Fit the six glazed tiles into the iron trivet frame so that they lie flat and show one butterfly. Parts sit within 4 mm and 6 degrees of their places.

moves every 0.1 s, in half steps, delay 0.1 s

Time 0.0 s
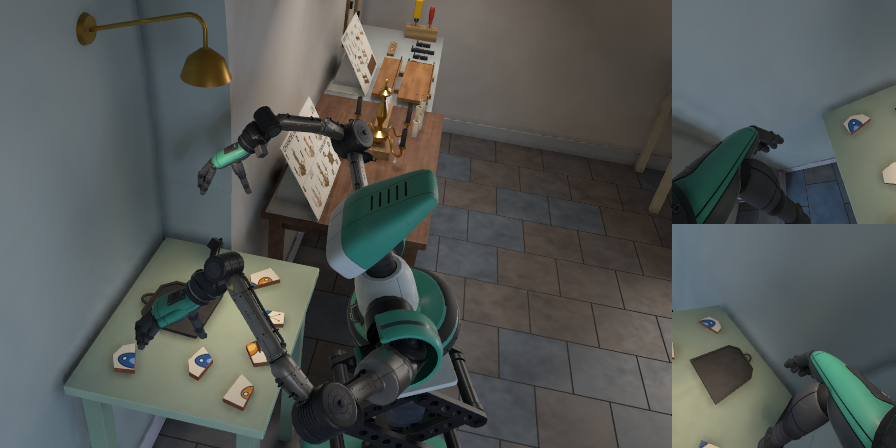C536 R453739608499600500401499485096t515488623i521606624m504606625r487607622l472604602e535724665 L444750484501600500599499514096t515512623i521394624m504394625r487393622l472396602e522746441

hold
R516498493
R539498484
R555498477
R555498477500500498500 L502498500
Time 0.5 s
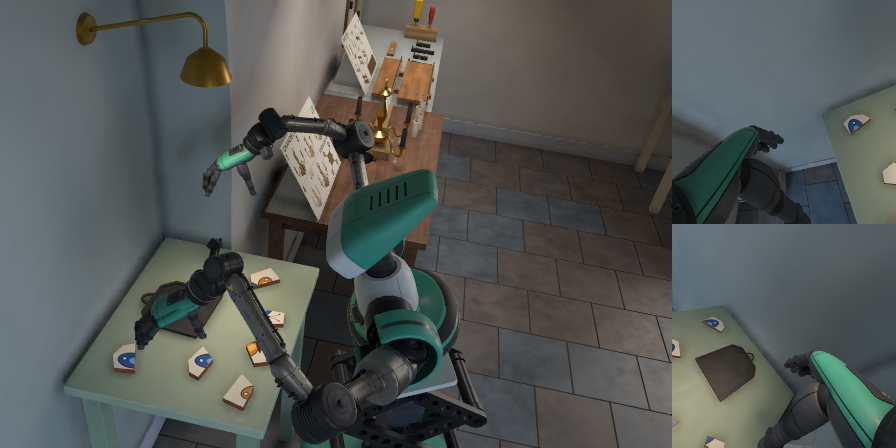C536 R458739606499600500401499485096t515488623i521606624m504606625r487607622l472604602e536725665 L443750484501600500599499514096t515512623i521394624m504394625r487393622l472396602e522746441

R539500484
R518500493
hold
hold
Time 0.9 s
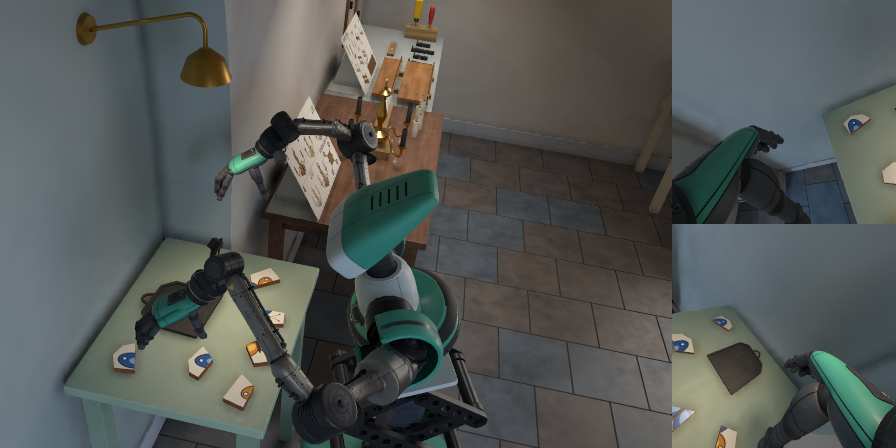C536 R464739603500600500401500486096t515488623i521606624m504606625r487607622l472604602e539726666 L444750484501600500599499514096t515512623i521394624m504394625r487393622l472396602e522746441

hold
B500498494
B501492479
B501484461
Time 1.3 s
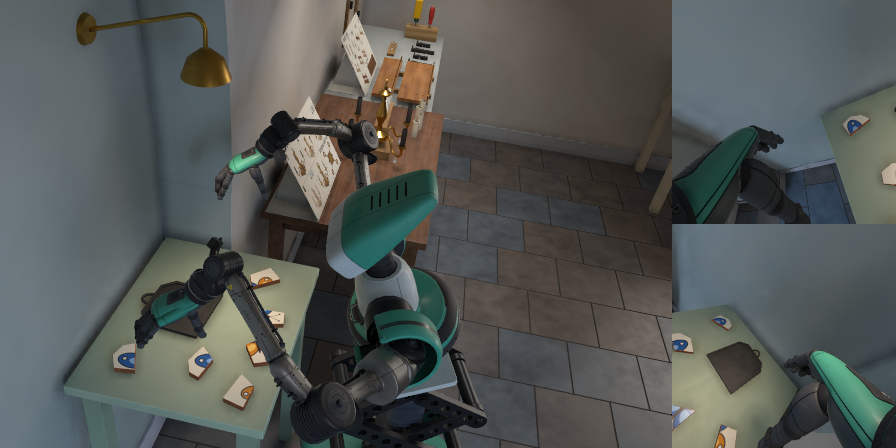C536 R466739606500600501401500488096t515488623i521606624m504606625r487607622l472604602e541725669 L442750488501600501599499512096t515512623i521394624m504394625r487393622l472396602e519746443

L499498510 B501478448
B501475442
B502477445
B501482457
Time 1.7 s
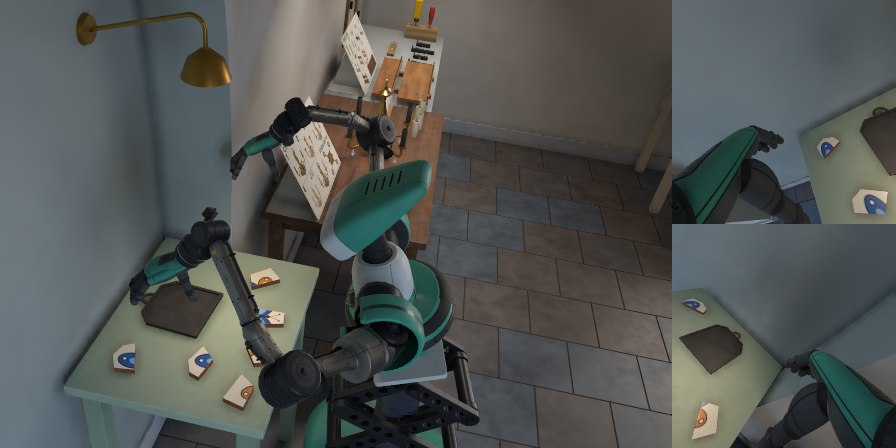C536 R472739632500600500400500502096t515488623i521606624m504606625r487607622l472604602e553725679 L432750518501600500600499498096t515512623i521394624m504394625r487393622l472396602e505746458

B500490475
hold
hold
hold
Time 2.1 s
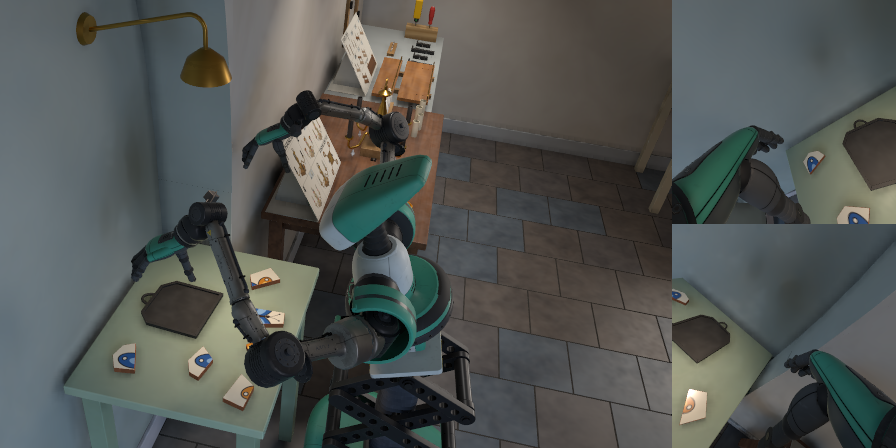C536 R477739641500600500400500508096t515488623i521606624m504606625r487607622l472604602e563726686 L430750529501600500600499492096t515512623i521394624m504394625r487393622l472396602e497746470

hold
hold
hold
hold
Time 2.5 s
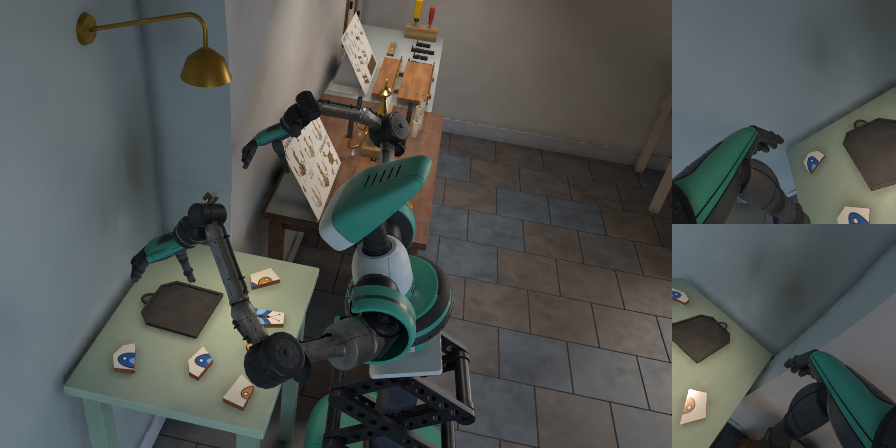C536 R476739641500600500400500508096t515488623i521606624m504606625r487607622l472604602e563725686 L430750530501600500600499492096t515512623i521394624m504394625r487393622l472396602e497746470

hold
hold
hold
E503500
E521497
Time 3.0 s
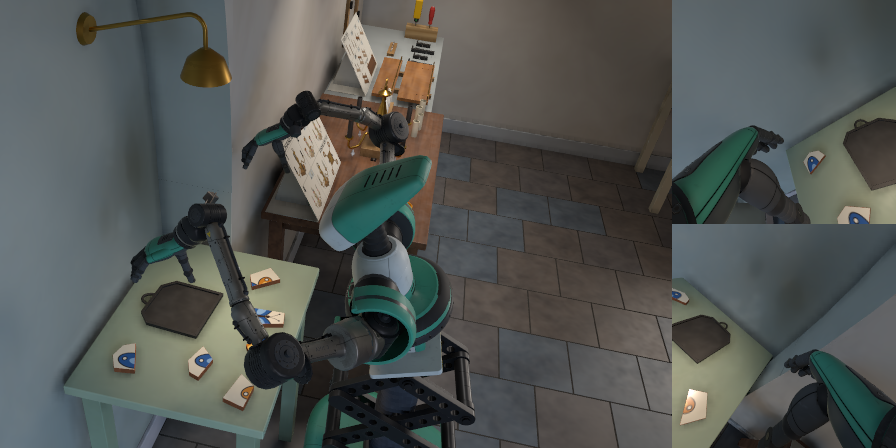C536 R476739641500600500400500508096t515488623i521606624m504606625r487607622l472604602e563725686 L430750530501600500600499492096t515512623i521394624m504394625r487393622l472396602e497746470

E548493
E573489
E579488
E561491
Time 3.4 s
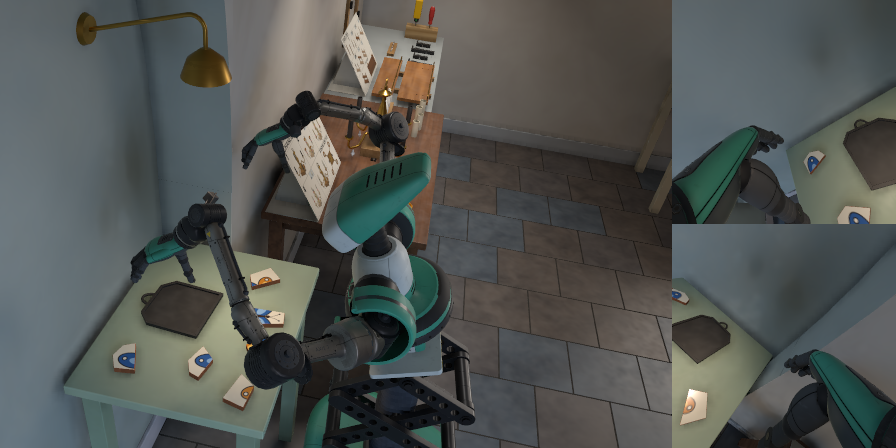C536 R476739641500600500400500508096t515488623i521606624m504606625r487607622l472604602e563725686 L430750530501600500600499492096t515512623i521394624m504394625r487393622l472396602e497746470

hold
hold
hold
hold
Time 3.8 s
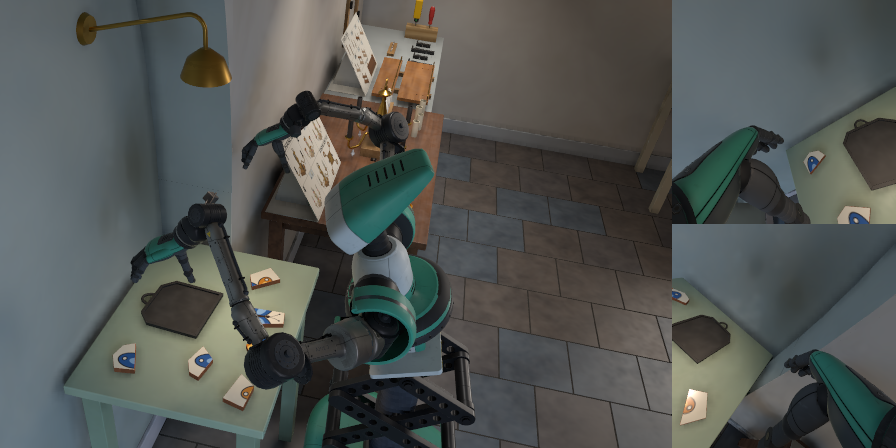C536 R476739641500600500400500508096t515488623i521606624m504606625r487607622l472604602e563725686 L430750530501600500600499492096t515512623i521394624m504394625r487393622l472396602e497746470

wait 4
Li501500500r500513502l500503502
Li502500500m501500500r500546492l502524507
Li502500500m502500500r502561468l506556494
Lr503549450l507561465
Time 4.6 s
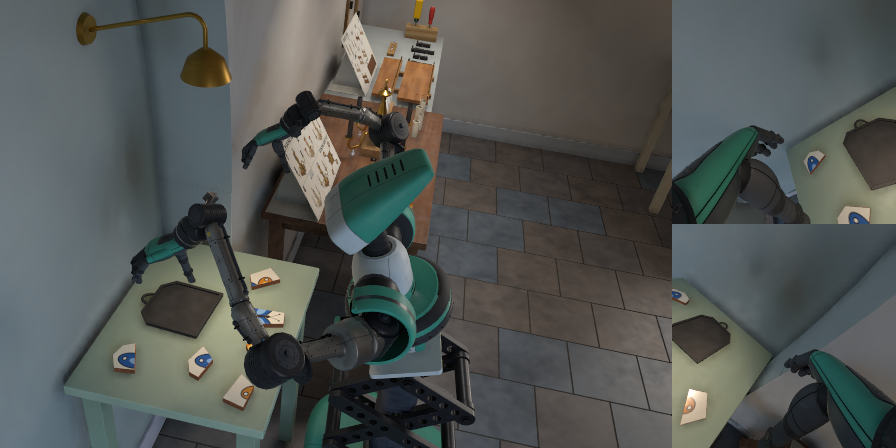C536 R476739641500600500400500508096t515488623i521606624m504606625r487607622l472604602e563725686 L430750530501600500600499492096t515512623i522395624m505394625r487426620l473411608e497746470

Lr502521455l504538454
Lr501504476l502509465
Ll500500488
Lt500499500i501503501m500501500r500500497l501499495
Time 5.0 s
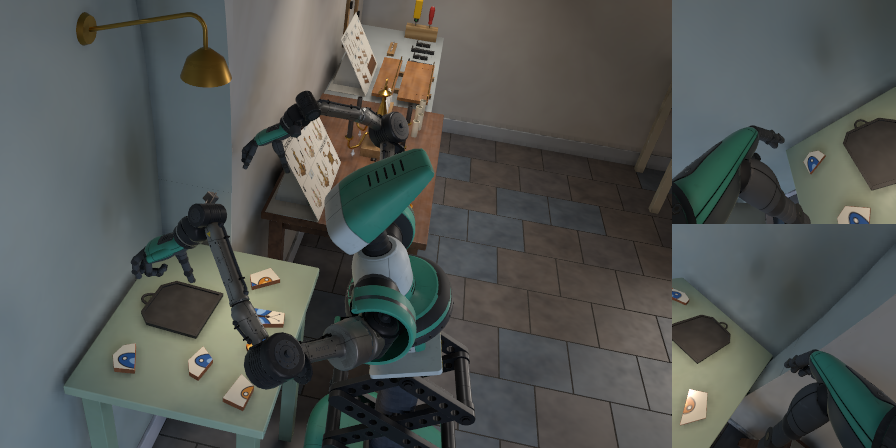C536 R476739641500600500400500508096t515488623i521606624m504606625r487607622l472604602e563725686 L430750530501600500600499492096t515512623i523394624m506394625r490460569l478462565e497746470

L494510499500498500500t500494501i501510501m500507500
L486524499500494500500t500489501i500515501m500512500
L474546500500490500500t500485501i500512500m500512500
L464566499500484500500t500487500i500509500m500512500
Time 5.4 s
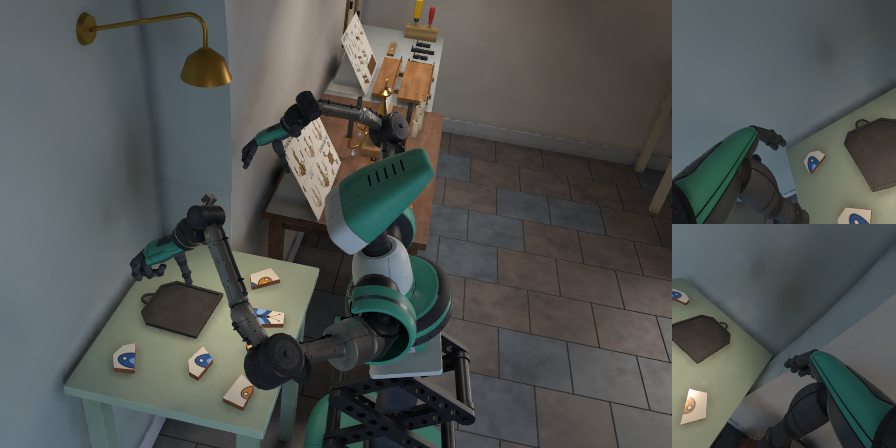C536 R476739641500600500400500508096t515488623i521606624m504606625r487607622l472604602e563725686 L428753530501600500600499495084t515504624i524407626m506403625r490460566l479461560e496748470

L454584498500482500500t500495500i500504500m500505500
L450594497500480502500t500496500i500503500m500505500
L448602497500478502500t500495500i500501500m500501500l500500499e487530507
L450606499500478502500t500499500e487530509
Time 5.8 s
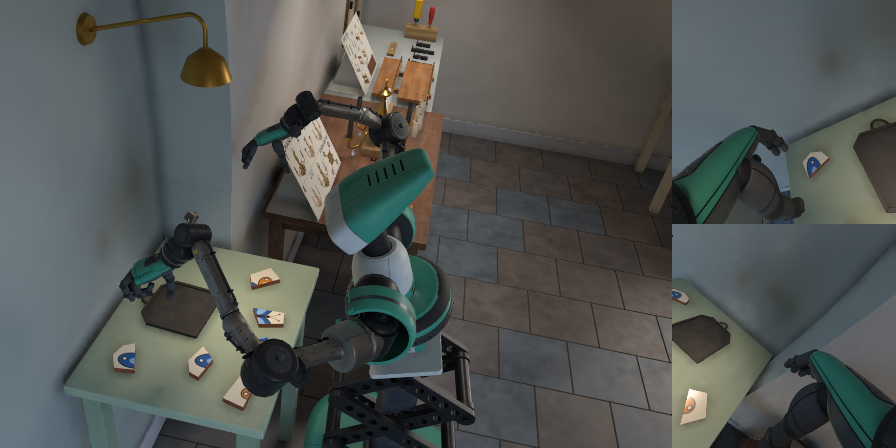C536 R476739641500600500400500508096t515488623i521606624m504606625r487607622l472604602e563725686 L418771529501600500600499508067t515494624i524413626m506411625r490460566l479461560e493755471

L450610499500478502500t500497500i500502500m500502500e485534513
L448614499500480500500t500501500i500500499e480538520
L450612497500480500500i500499500e480538524
L456604498500482502500i500499500e482536524
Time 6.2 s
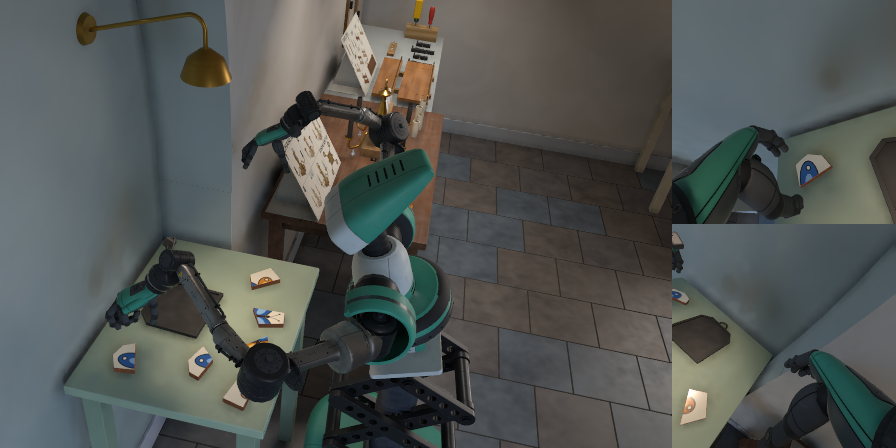C536 R476739641500600500400500508096t515488623i521606624m504606625r487607622l472604602e563725686 L407794529501600500597499523063t515492624i524414625m506413625r490460566l479461559e489762475

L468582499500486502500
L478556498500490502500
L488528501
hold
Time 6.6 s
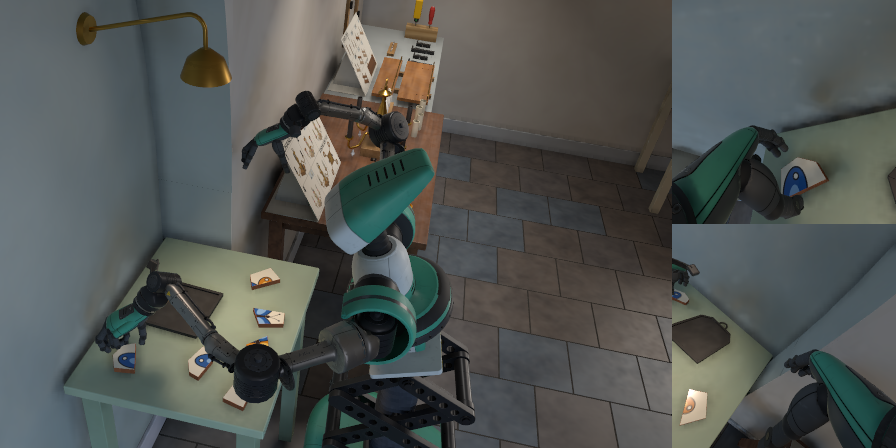C536 R476739641500600500400500508096t515488623i521606624m504606625r487607622l472604602e563725686 L401810529501600500595499532064t515493624i524414625m506414625r490460566l479461559e487767479

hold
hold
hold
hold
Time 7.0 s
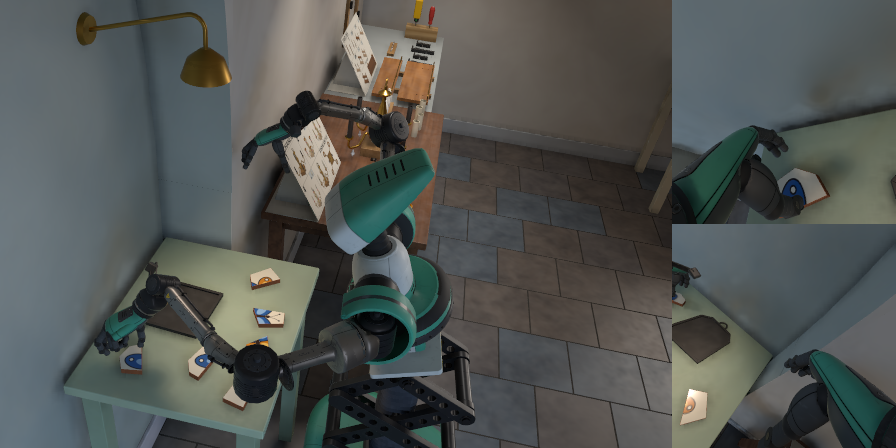C536 R476739641500600500400500508096t515488623i521606624m504606625r487607622l472604602e563725686 L401811529500600500595500532064t515493624i524414625m506414625r490460566l479461559e487767479

hold
L519498494500496500500
L537498489500494500500
L543504486500494500500
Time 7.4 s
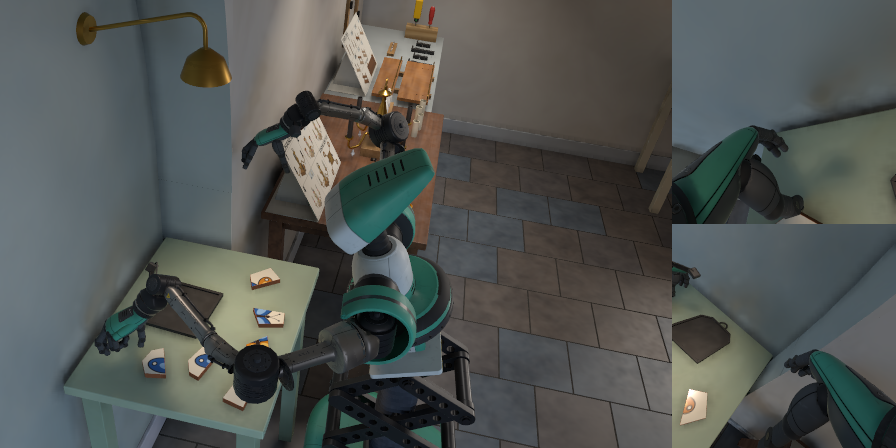C536 R476739641500600500400500508096t515488623i521606624m504606625r487607622l472604602e563725686 L403811528500600500594500534064t515493624i524414625m506414625r490460566l479461559e489767476

L537510487502494500500
L523510492
hold
hold
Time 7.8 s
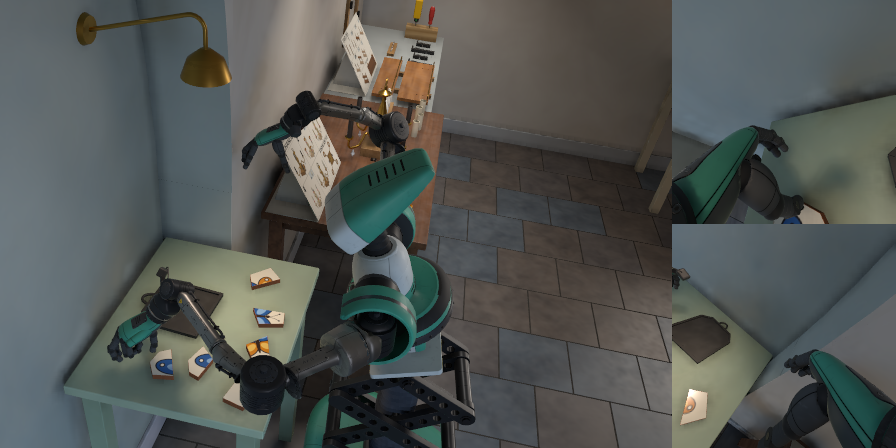C536 R476739641500600500400500508096t515488623i521606624m504606625r487607622l472604602e563725686 L410812526500600501593500537064t515493624i524414625m506414625r490460566l479461559e491768472

hold
hold
L534490497
L567486494e530490463
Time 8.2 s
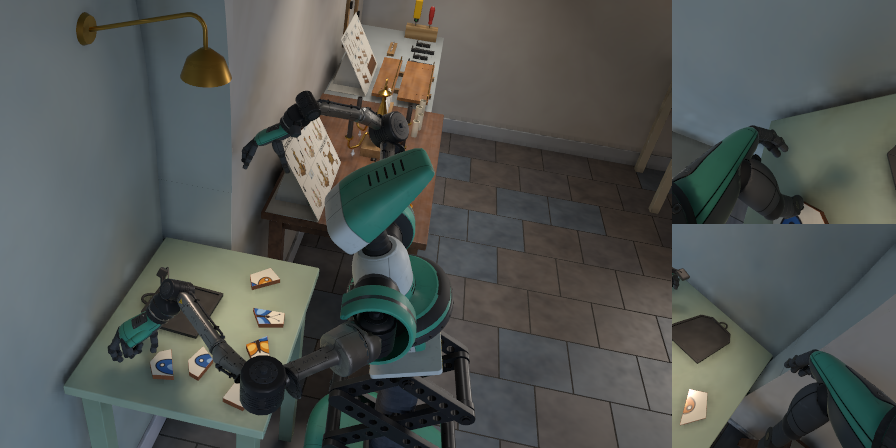C536 R476739641500600500400500508096t515488623i521606624m504606625r487607622l472604602e563725686 L410812526500600501593500537064t515493624i524414625m506414625r490460566l479461559e491768472

L577494491498498500500e534492459
L567506492e529498469
L541510496
L516504497
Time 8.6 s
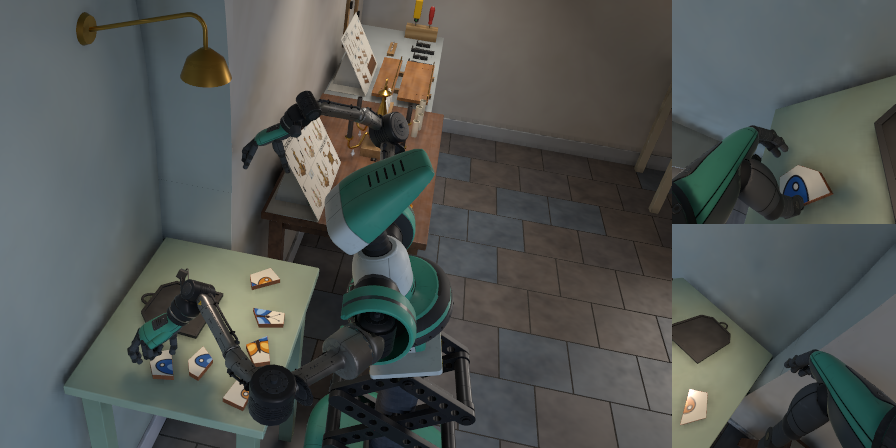C536 R476739641500600500400500508096t515488623i521606624m504606625r487607622l472604602e563725686 L424811524499600500593501537064t515493624i524414625m506414625r490460566l479461559e498767464

hold
L500500500
hold
hold
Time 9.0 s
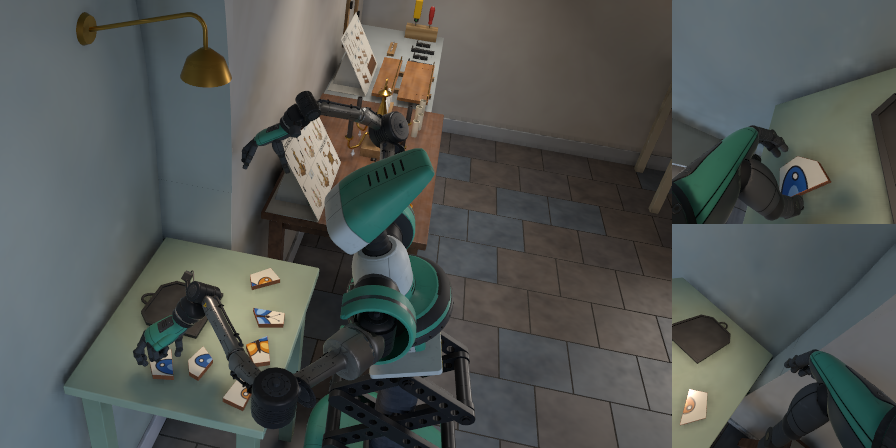C536 R476739641500600500400500508096t515488623i521606624m504606625r487607622l472604602e563725686 L425812524500600500593500537064t515493624i524414625m506414625r490460566l479461559e498767464

L500508500
L500518500500500498500
L500526500
L500528500500500498500
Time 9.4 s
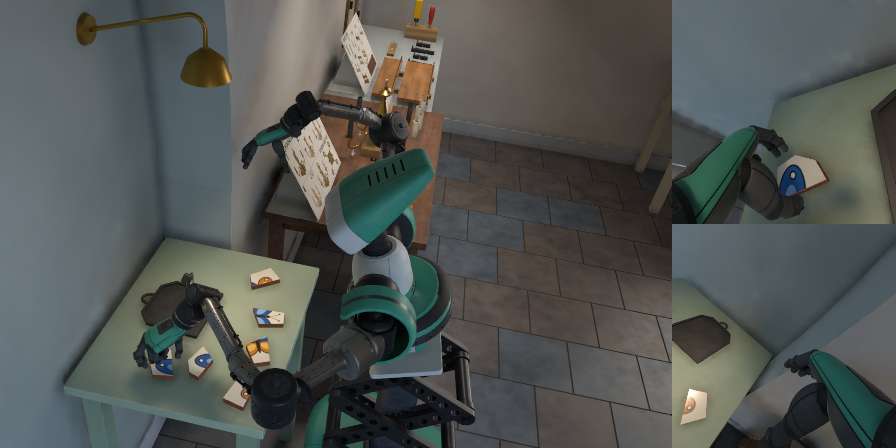C536 R476739641500600500400500508096t515488623i521606624m504606625r487607622l472604602e563725686 L425815524501600500593499537064t515493624i524414625m506414625r490460566l479461559e498768464

L500524500
L500516500
L500508500
hold
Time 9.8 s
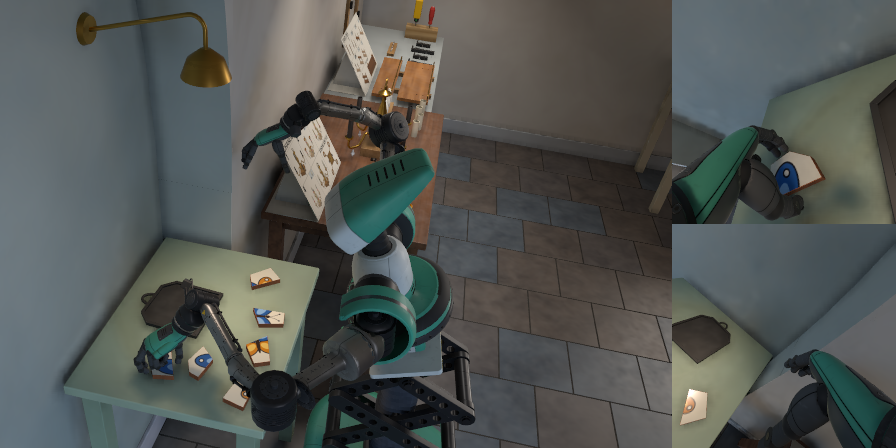C536 R476739641500600500400500508096t515488623i521606624m504606625r487607622l472604602e563725686 L425819524502600500593499537064t515493624i524414625m506414625r490460566l479461559e498770464

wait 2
Lt500495500i500505500m501505500
hold
Lt500495500i500505500m500505500
Lt500496500i500505500m500505500
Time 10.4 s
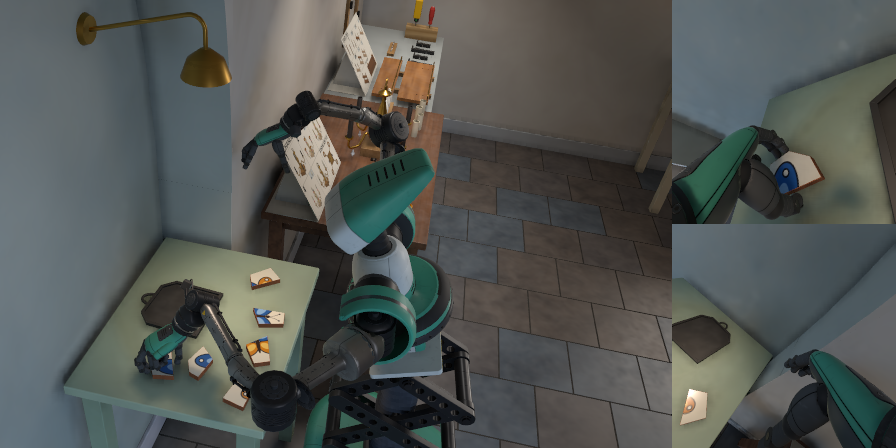C536 R476739641500600500400500508096t515488623i521606624m504606625r487607622l472604602e563725686 L425819524502600500593499537056t515489624i524418625m507418625r490460566l479461559e498770464

Lt500496500i500505500m500505500
Lt500496500i500505500m500505500
Lt500494500i500502500m500502500r500500499
Lt501482497i499507499m500507498r500500497l500499498
Lt502470494i499513498m499513496l501500497
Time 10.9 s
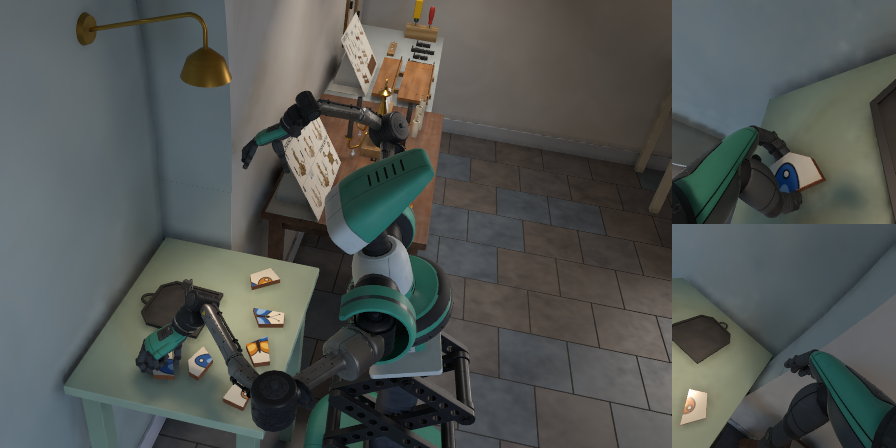C536 R476739641500600500400500508096t515488623i521606624m504606625r487607622l472604602e563725686 L425819524502600500593499537049t515486624i524422625m507422626r490460565l479461559e498770464

Lt502468492i499515497m499514495r500500497l501499497
L502492500t502467492i499517497m499517495r500500497l501499498
L502478500r500500497l501500498
L499466508500494500500r500500497l500500498
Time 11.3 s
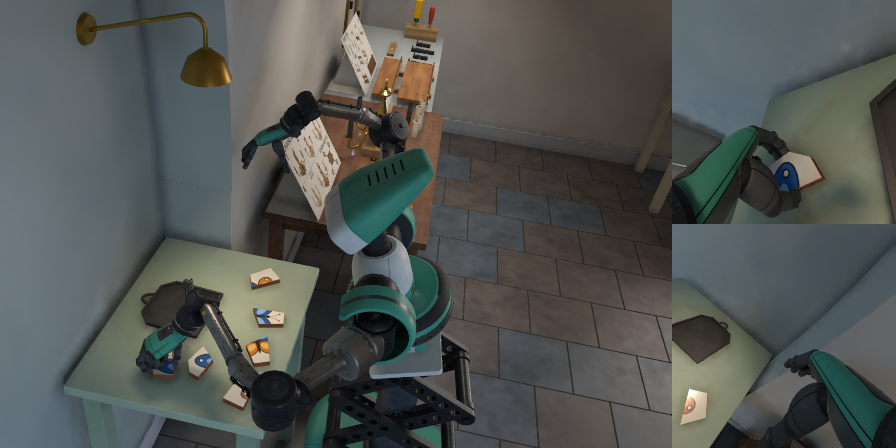C536 R476739641500600500400500508096t515488623i521606624m504606625r487607622l472604602e563725686 L425817524502600500593498537047t515485624i524422625m506422625r490460562l479460555e498769464

L494462522500486500500r500500497l500500498
L488468543500474502500
L482474565500460502500t503467491r500499497l500499498e441486575
L480480583500450504500e433486600
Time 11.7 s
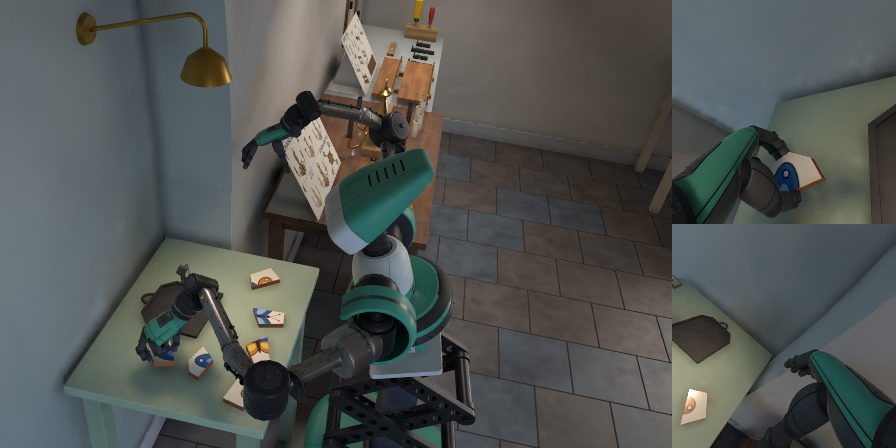C536 R476739641500600500400500508096t515488623i521606624m504606625r487607622l472604602e563725686 L423811532501600500584499554047t515485624i524422625m506423625r490460559l479460553e490767474

L478486590498446504500
L477494594498442504500i498517497r500499499l500499499e443488637
L477502596498442502500e456472647
L478506590496444502500e474464650
